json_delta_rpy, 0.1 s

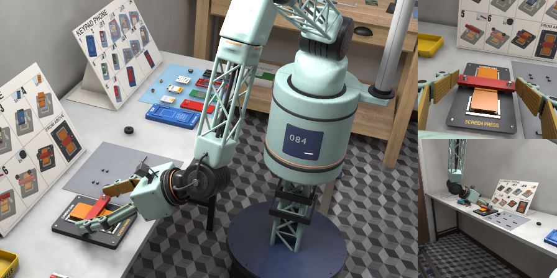R 785 -419 51, 1 -84 -55, -100 -2 0, 135. Camera 1781 153 1051, -79 -23 -56, -32 94 7

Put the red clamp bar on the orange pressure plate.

{"arm": {"grip": 0.83}}
